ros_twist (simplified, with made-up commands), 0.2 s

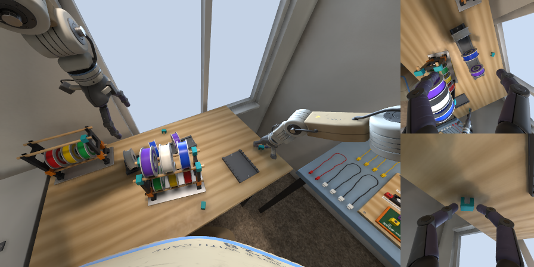R 548 -324 806, 40 -5 -91, 12 99 0, 35, tips 0 -26 146, 0 26 147. L 422 267 1107, 17 0 -99, 98 12 17, 115, tips 0 66 146, 0 -65 146. Base. Camera 99 2 1398, 67 2 -74, 3 -100 0

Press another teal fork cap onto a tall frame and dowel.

right_twist: {linear: {x: 0.002, y: -0.001, z: -0.024}, angular: {x: 0.00, y: 0.00, z: 0.00}}
right_gripper: {position: 0.026}
right_thumb: {thumb_x: 0.000, thumb_y: 0.017, thumb_z: 0.000}
right_index: {index_x: 0.000, index_y: -0.015, index_z: 0.000}
left_twist: {linear: {x: 0.000, y: 0.000, z: 0.000}, angular: {x: 0.00, y: 0.00, z: 0.00}}
left_gripper: {position: 0.115}
left_thumb: {thumb_x: 0.000, thumb_y: 0.000, thumb_z: 0.000}
left_index: {index_x: 0.000, index_y: 0.000, index_z: 0.000}
cmd_vel: {linear: {x: 0.000, y: 0.000}, angular: {z: 0.00}}
